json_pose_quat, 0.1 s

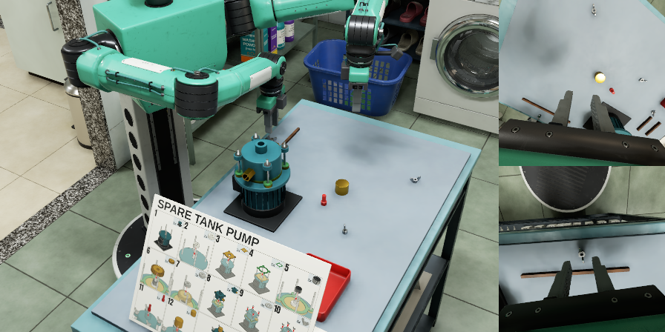R 296 213 72, 0 0 -100, -50 87 0, 33. L 574 293 260, 0 0 -100, 73 -69 0, 30. Base. Camera 1564 -676 1123, -67 42 -61, 56 83 -4
{"right": {"position": [0.296, 0.213, 0.072], "rotation": [0.000, 0.259, -0.966, -0.002], "gripper": 0.033}, "left": {"position": [0.574, 0.293, 0.260], "rotation": [0.002, -0.919, -0.395, -0.002], "gripper": 0.030}, "base": [0.000, 0.000, 0.000]}

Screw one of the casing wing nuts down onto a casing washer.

{"right": {"position": [0.296, 0.213, 0.056], "rotation": [0.001, 0.271, -0.963, -0.001]}, "left": {"rotation": [0.002, -0.918, -0.395, -0.002]}}
